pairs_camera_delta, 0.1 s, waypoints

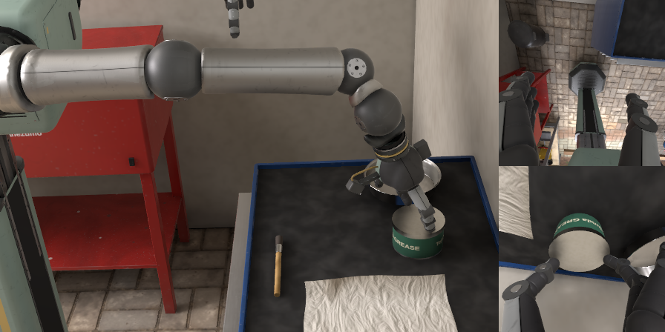R 298 79 1461, 39 71 58, -31 -49 81, 64, tips 0 -43 144, 23 103 129, 0 39 146, -23 103 129. L -25 -313 1703, 8 84 54, -6 54 -84, 126, tips 0 76 145, 23 -74 147, 0 -74 147, -23 -74 147. Camera 953, -8 -84 -54

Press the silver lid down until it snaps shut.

R: position x=+0 y=+0 z=+0 rotation rx=+0.5 ry=-1.2 rz=+1.6 grip=+6 thumb thumb_x=+0 thumb_y=+1 thumb_z=+1 middle middle_x=+0 middle_y=+7 middle_z=+4 | L: position x=+6 y=+2 z=-2 rotation rx=+0.1 ry=-0.1 rz=+0.1
